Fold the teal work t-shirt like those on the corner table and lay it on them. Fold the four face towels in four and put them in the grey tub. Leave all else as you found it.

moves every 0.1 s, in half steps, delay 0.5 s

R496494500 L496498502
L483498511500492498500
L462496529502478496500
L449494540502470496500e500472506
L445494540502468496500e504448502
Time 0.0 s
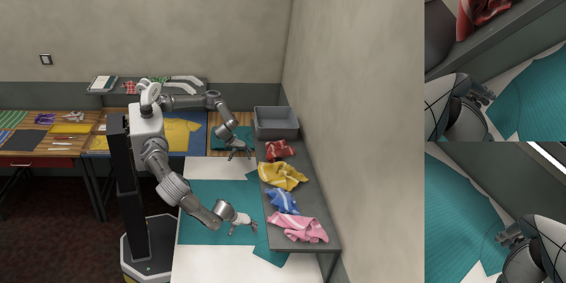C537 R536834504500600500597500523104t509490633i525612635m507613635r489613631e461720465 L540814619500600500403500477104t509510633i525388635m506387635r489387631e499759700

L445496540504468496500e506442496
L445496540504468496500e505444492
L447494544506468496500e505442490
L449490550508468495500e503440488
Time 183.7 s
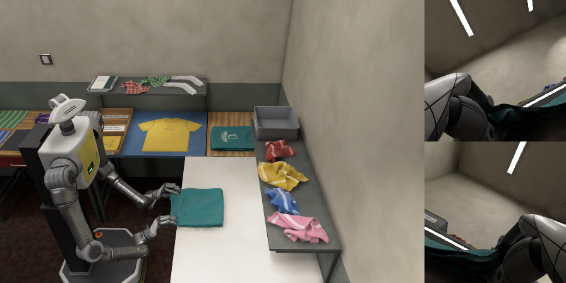C537 R446864545598504519504400501005t517539635i524560637m506561637r489556631e350842479 L447864597597505478495600501003t517459634i526441637m506439636r489442631e324850634

R524448500495500520500t504535484i496476490 L524448502505498520500t504467484e500498466
R524452500497500518500t504535484 L522450502503500520500t504467484e504498468
R514470501499500510500t504536484m497486494 L512468501t504467484
R502488500t505536484 L502488502500500504500t504467484
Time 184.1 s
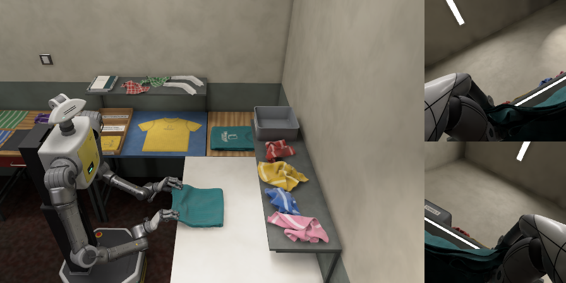C537 R450853544597518519518402503005t517539635i524560637m508560637r489556631e347839471 L451853597596517478483599504003t517459634i526442637m507439636r489443631e318850632

R498496500498500500500t504534486i494480491m499487494 Lt504470487i493522491m498510495
Rt504531487i495482492r500498499 Lt502477491i495518493m499508496r500502499
Rt503523492i495487495m500490496r500499500 L498498500t502483494i495514495m499507497r500501500
Rt503523493i494489496 Lt502482494
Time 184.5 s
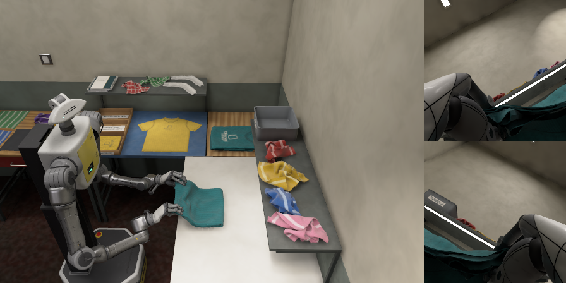C537 R456843544593533519532405506005t516538635i526558637m508560636r489556631e345838469 L457844597592532479468595507003t517460634i527442637m508440636r489443631e317850625

Rt503526491i493488495m498489495 Lt502481494
Rt503522493i496488495m499491495 Lt502481494
Rt503522493m500491496 Lt502481494
Rt503522493 Lt502481494
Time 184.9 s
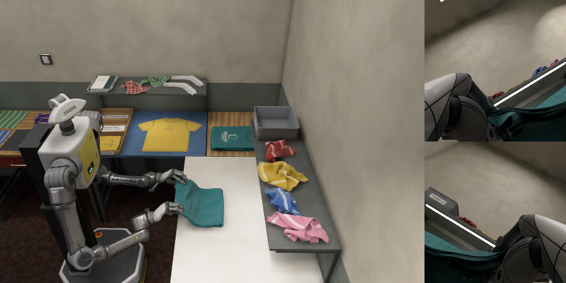C537 R456842544592534518534406507005t516537635i529556636m508559637r489556631e344838469 L457842597592534479466594507003t517461635i528445636m507439636r489443631e317849624

Rt503522493 Lt502481494
Rt503522493 Lt502481494
Rt503522493 Lt502481494
Rt503522493 Lt502481494
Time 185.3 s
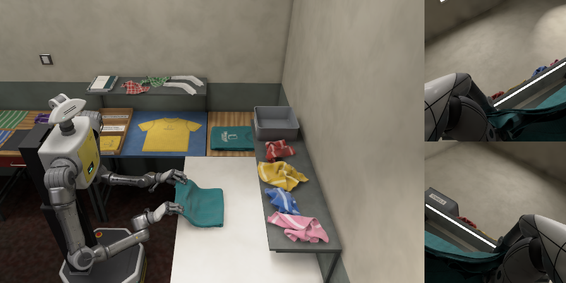C537 R456842544592534518534406507006t516536636i525557636m506559637r489555631e345838469 L457842597592534479467594507004t516462635i526444636m506440636r489443631e317849623

Rt503522493 Lt502481494e501500488
Rt503522493 Lt502481494e503498480
Rt503522493 Lt502479493i496514495r500502499e502498478
Rt503522493 Lt502481494i496513495e502498478
Rt503522493 Lt502481494e504496476
R506486502500500506500t503522493 L508484501500500504500t502481494r500501500
R520466501497500514500t503522493 L520466501503500512500t502481494
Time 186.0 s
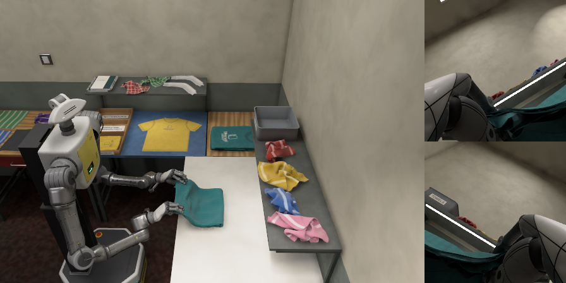C537 R456842544592534518534406507006t516536636i525557636m507559637r489555631e345838469 L457842597592534479466594507004t516462635i526444636m506440636r489443631e318849623

R530452502495500518500t503524492i497487495r500498499 L528452502505500518500t502479493
R530448502495500518500t503527490i497485494m499490495 L530448502503500520500t503476491i496516493m500507496r500502499
R530446502495502518500t504530488i496483493m499489494 L530448502503500520500t503473490i495518493m500508496e551504512
R530444500497502518500t504533487i495482493m499488494r500497499 L530448502503500520500t504470488i494519492m499509496r500503499e560504528
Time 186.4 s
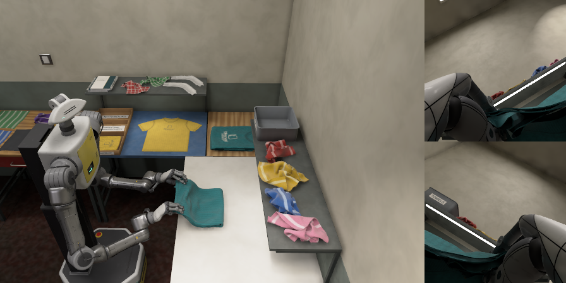C537 R457842544592535518534406507006t516536636i525557636m507559637r489555631e345838469 L457842597591535479466594508004t516462635i526444636m506440636r489444631e318849618

R530444502497500518500t505536485i495480492m499487494 L530448502505498520500t504467486i492519491m499510495e569502539
R530448502495500520500t505539483i498477490m498487493r500497499 L532448500505500520500t505464483i490519491m499512494e578498549
R530448502493502521500t505539483i500477490 L530446500503500520500t505464483r500503499e586494556
R526446502494502523500t505539483m499487493r500497499 L526446500503500520500t505464484i492522490e591486562
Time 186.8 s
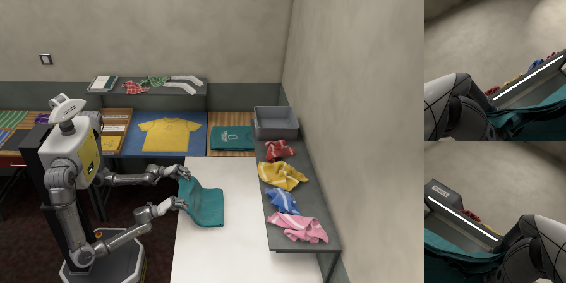C537 R463833544586548517547412509005t516536636i526557636m507559637r489555631e344841474 L464833596586547480454588510003t517461635i527444636m507440636r488444631e324849617

R524444502494500523500t505539482 L524444502505500520500t504465484e597478565
R524444502494500523500t505539482 L524442502506500522500t505464484e605468563
R524444502494500523500t505540482 L524444500504500522500t505464483i492521490e606458559
R524444500493500521500t505540482 L524444498504500522500t505464483e606450555
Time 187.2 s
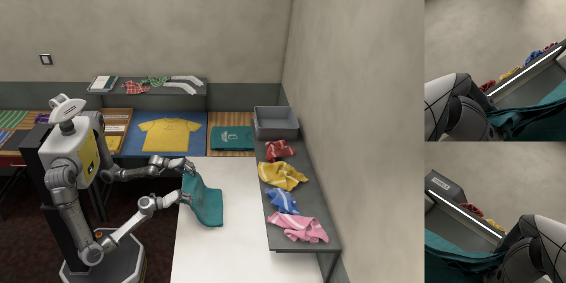C537 R470823544578560517559420511004t516536636i525556636m506558637r489554631e354838474 L471823596577561482441579513002t517461635i526444636m507441636r488446630e339849625

R524444500495500520500t505540482r500497499 L524444502506500522500t505464483e603446539
R524444502496500522500t505540482 L524444502506500522500t505464484e595444517
R522442500494500523500t505540482 L522444500506500522500t505464484r501502499
R520442501493500521500t505540482 L522444498506500522500t505464484
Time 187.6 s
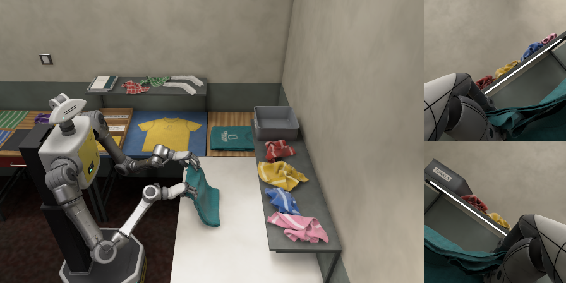C537 R476812544567573514572432514004t516536636i525555636m509558637r489553631e373827468 L477812596567573485429569516002t517461635i528445636m507441636r488446630e359845638

R518442501495500520500t505540482r500497499 L518442501504500522500t505464483
R516440501495500520500t505540482 L516440501503500520500t505464483
R514438501495500520500t505540482 L514440501505500520500t505464483
R514440501495500518500t505540483r500497499 L512442501505500520500t505464483
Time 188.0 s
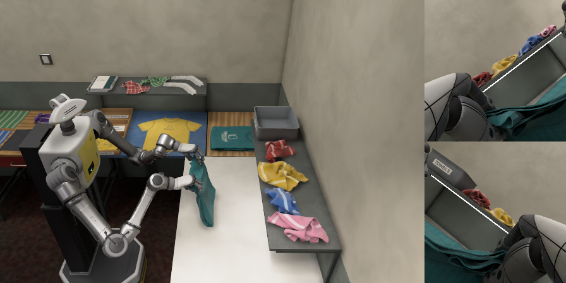C537 R481801544554583511582445516004t516536636i525555636m509557636r489553631e389814467 L482801596554583488419556518002t517461635i527445636m507441636r488447630e381834646

R514440501495500520500t505540483 L514440501503500520500t505464483
R512440501495500520500t505540483m497487494 L514440499503500520500t505464483
R508454501495500514500t505540482r500496498 L508454499503500514500t505464483
R502478500t505541482 L502478500502500506500t505464483
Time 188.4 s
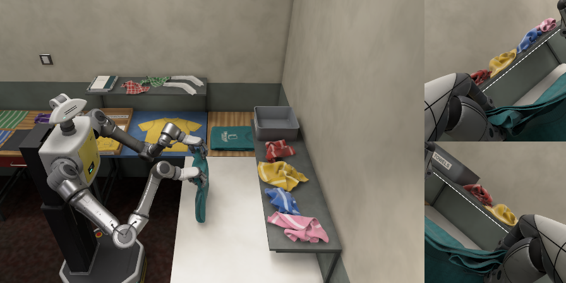C537 R485790544541591509589459518004t516536636i525555636m509557636r489552631e401800469 L486790596541591491411542520002t517461635i527445636m507441636r489447630e397822643

Rt505537485i496481492m498488494r500497499 Lt504467486i494519491m499509496r499500500
Rt504529490i497486494m498490495r500499500 Lt503475491i495515494m499507497r499499500
Rt503524493i498489496m498492497 Lt502481494i496513495m499506498r500499501
Rt503524493 Lt502481494
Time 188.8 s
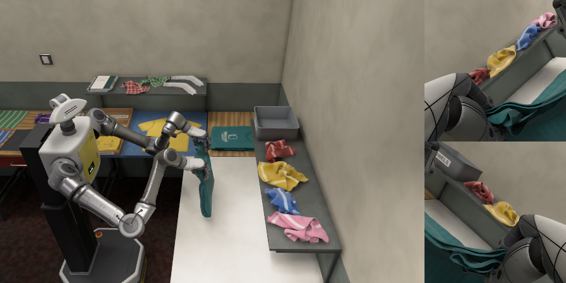C537 R488778544527596506594473519004t516536636i525555636m508557637r489551631e411786472 L489778596527596494406528521002t517461635i527445636m507441635r489447630e410807640

R498498502t503524492 L496498502t502480493
Rt503525492i498488495 Lt502479493
Rt503525492 Lt502479493r500501500
Rt503525492 L496498500t502479493
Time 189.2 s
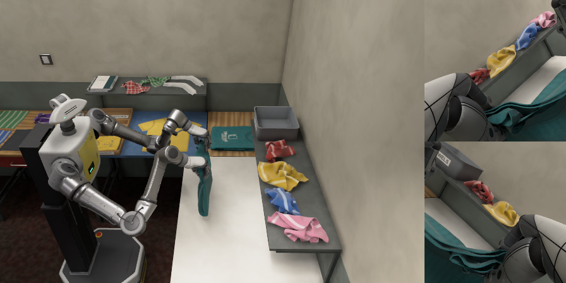C537 R488777544526597505595474519005t516535636i525555636m507557637r488551631e412783473 L489777596526596494406526521003t516462635i526445636m507441636r488446630e412804639

Rt503525492 Lt502479493
Rt503524492 Lt502479493
Rt503524492 Lt502479493r500501500
Rt503524492 Lt502479493
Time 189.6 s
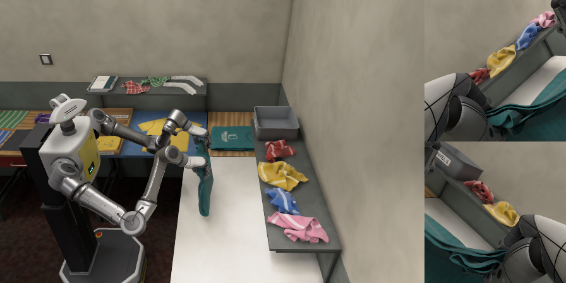C537 R488777544526597505595474519005t516535636i525555636m507557637r488551631e412783473 L489777596526596494406526521003t516463636i525445636m506442636r489446631e412804639

Rt503524493 Lt502479493
Rt503524493 Lt502479493r500501499
Rt503525493 Lt502479493e503494512
Rt503525492 Lt502479493e507480546
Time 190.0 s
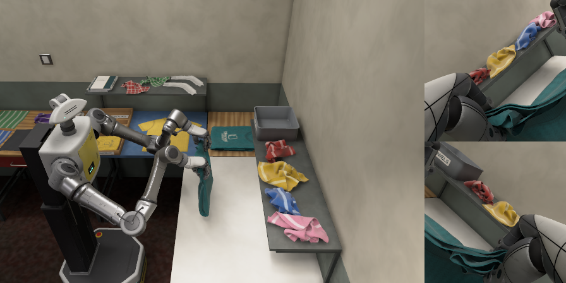C537 R488777544526597505595474519005t516535636i526555636m507557638r488551631e412783473 L489777596526596494406526521003t516463636i525445636m506442636r489447631e412804639

Rt503525492 Lt503478492i497513495m500506497e510462578
Rt503524492m499491495 Lt503478492e508448590
Rt503524492 Lt503474491i496515494e506440590
Rt503524492 Lt503471489i495516493m499508496e504432586
Rt503524492 Lt504468487i494518492r500501499e504426578
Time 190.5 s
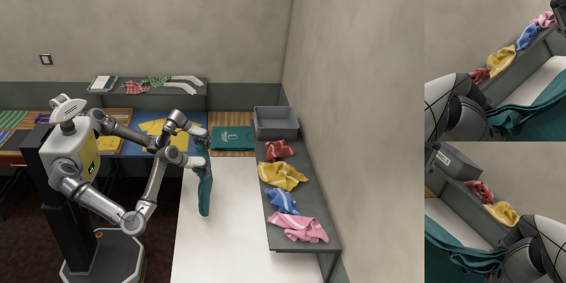C537 R488777544526597505595474519005t516535636i526555636m507557638r488551631e412784473 L489777596526596494406526521003t516463636i525445636m506442636r489448630e412804640

Rt503524492 Lt504465485i494520491m499509495r500502499e501420572
Rt503524493m500491496 Lt505463483i493521490m500510495e498420562
Rt503524493 Lt505463483
Rt503524493 Lt505463483e499482512
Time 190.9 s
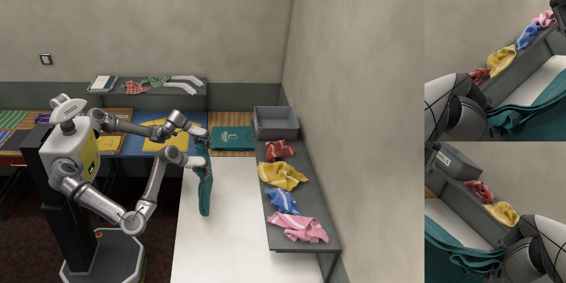C537 R488777544526597505595474519005t516535636i526555636m506557637r488551631e412784473 L489777596526596495406526521003t516462635i526445636m507442636r489448630e414794658

Rt503524492 Lt504467487i493518492m499509496r500501500
Rt503524492 Lt503476491i495514494m499506497r500499500
Rt503524492 Lt502480493i495511495
Rt503524492 Lt503479493i495510496m500506497
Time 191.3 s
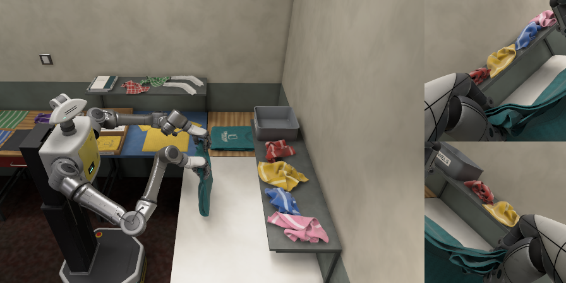C537 R488777544526597505595474519005t516535636i526555636m506557637r488551631e412784473 L489777596526596495406526521002t516462635i527446636m506442636r489448630e415778673

Rt503524492 Lt503479493
Rt503524493 Lt502479493r500499500
Rt503524493 Lt502479493
Rt503524493 Lt502479493
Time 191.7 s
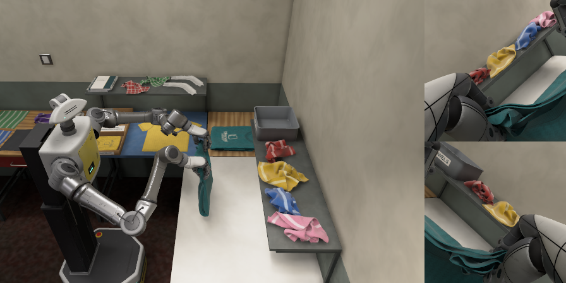C537 R488777544526597505595474519005t516535636i526555636m507558637r488551631e412784473 L489777596526596494406526521002t516462636i528447635m506442636r489448630e414775675

Rt503524492 Lt502479493
Rt503524492 Lt502479493r500499500
Rt503524492 Lt502479493
Rt503524492 Lt502479493
R494498504t503524493 L494498504500500502500t502479493
R486496523500500502500t503524493 L486496523t502479493
R477492542500500504500t503524493 L477492542502500504500t502479493
R472490552498500504500t503524492 L474492552502500506500t502479493
R472492552498500504500t504528491i496487495m499490495r501498499 L472492554500500506500t503478493i495513495
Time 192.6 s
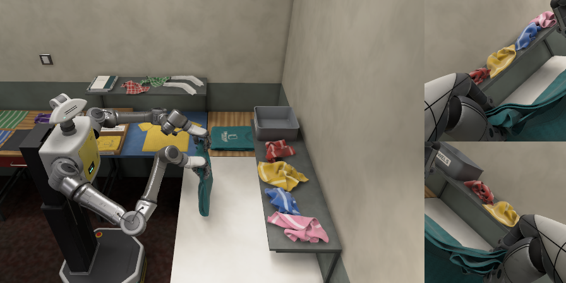C537 R488777544526597505595474519005t516535636i526555636m507558637r488551631e412784473 L489777596526596494406526521003t516462635i527445636m507441636r489445630e414775675

R474492552498500506500t504531489i496485494m499489495r501497499 L474494552500500506500t503474491i495515494m499507497
R474494550498500506500t504534487i495483493m499488494 L473492548t503478493i495513495
R473492548498500506500t505538485i494482492m500487494e517486537 L473492548502500506500t502479493i495511495m500506497
R473494548t506541483i492482492m500485493r500496498e515486537 L473492548502500506500t503479493
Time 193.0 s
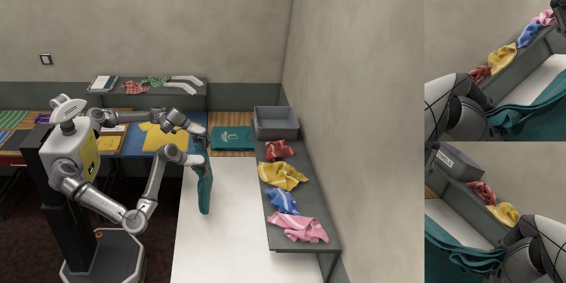C537 R486776549524597505595475519005t516535636i526555636m507558637r488551631e414783477 L487776601524597495405525521003t516462635i527445636m507441636r489445630e412775679

R473492548498500504500t506543481i493481491m499485492 L473494548500500506500t503475492i496513495m500507497
R471494548t506543481 L473494548t503478493i497511496m499506498
R469494546500500504500t506543481i494480490 L471494546502500504500t503477492i496512495m499506497
R469498546t505535487i496484493m501488494r500499499 L469496546t503478493i496511496
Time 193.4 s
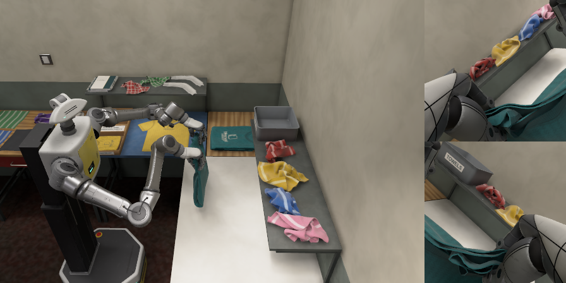C537 R481775560520598504596479519004t516535636i528553635m506558637r489551631e418782485 L481776612521598495405521521003t516463636i528446636m506441636r489445630e407774688

R469498544500498502500t503527492i497488495m502491496r500501500 L467498544t503477492i496512495
R467496544498498502500t503526492i495490496 L469496544500500502500t503478493i497511496
R467496544498500502500t504529490i494489495m500489495r500499499e510476529 L469496544500500504500t503478493
R469498546500500502500t504532488i496485493r500498499e511466519 L469498546t503477492i496512495
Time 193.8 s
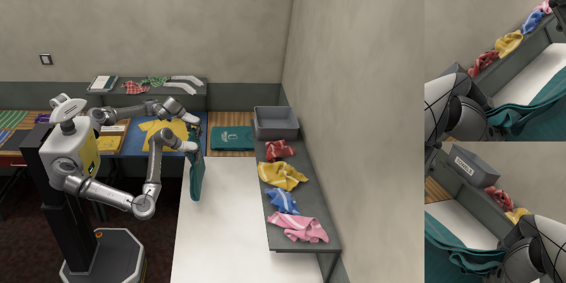C537 R475774571518598503597482519004t516535636i524554636m505556637r489549630e421779494 L476775623517598496404518521003t516463636i526446636m507442636r489445630e400772696

R469498544500500502500t504529490i497486494r500499500e511462517 L469498546t503477492
R471498540t504532488i495485493m499488494r500499499e511460515 L471496540502500502500t503479493i497512495
R481496521500500502500t505535486i494484493r500498499 L482496523t502479493e475486518
Rt505538485i495481492m500486493r500497499 L492498505500500502500t502479493
